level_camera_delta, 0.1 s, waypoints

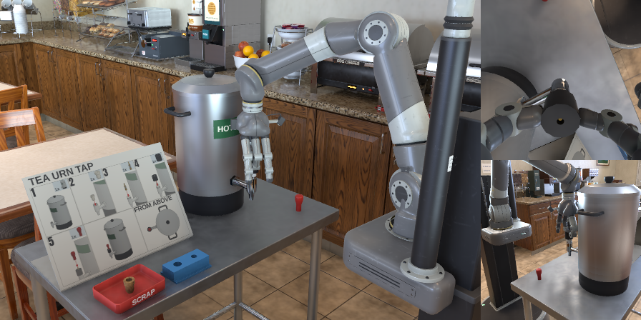R 35 565 1461, 0 100 -1, 21 0 -98, 35, tips 0 -31 157, 30 98 175, 0 27 159, -30 94 176. Camera 759, 0 35 94, 100 0 0

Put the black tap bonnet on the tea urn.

R500510500500500501486t500507497i500500500m500487494r500500500
